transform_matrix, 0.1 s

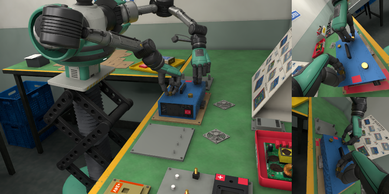R 402 -43 89, 0 -1 -100, 65 76 0, 9, tips 16 35 124, 24 59 125, 6 59 125, -10 40 59, -21 40 53. L 485 99 88, 1 2 -100, -26 97 2, 9, tips 17 -35 124, 24 -60 125, 6 -58 125, -9 -40 59, -21 -40 54. Base. Camera 681 -938 492, -36 84 -41, 93 36 -8
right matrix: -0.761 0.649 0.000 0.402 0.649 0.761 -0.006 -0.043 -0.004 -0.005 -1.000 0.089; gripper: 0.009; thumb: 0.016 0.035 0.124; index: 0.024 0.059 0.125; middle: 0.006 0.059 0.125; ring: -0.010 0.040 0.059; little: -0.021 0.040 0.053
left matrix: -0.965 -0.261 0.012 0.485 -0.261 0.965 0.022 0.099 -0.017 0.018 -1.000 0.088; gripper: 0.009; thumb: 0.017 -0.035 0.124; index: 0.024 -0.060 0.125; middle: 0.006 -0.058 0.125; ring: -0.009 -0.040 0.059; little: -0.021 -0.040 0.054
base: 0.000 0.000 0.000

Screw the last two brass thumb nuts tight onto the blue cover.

right matrix: -0.439 0.898 -0.003 0.404 0.898 0.439 -0.006 -0.043 -0.004 -0.005 -1.000 0.090; gripper: 0.000; thumb: 0.017 0.057 0.115; index: 0.022 0.048 0.120; middle: 0.005 0.047 0.119; ring: -0.010 0.041 0.056; little: -0.021 0.041 0.052
left matrix: -0.989 0.145 0.008 0.485 0.146 0.989 0.019 0.099 -0.005 0.020 -1.000 0.089; gripper: 0.000; thumb: 0.017 -0.059 0.114; index: 0.022 -0.048 0.120; middle: 0.005 -0.045 0.118; ring: -0.010 -0.041 0.058; little: -0.021 -0.041 0.052
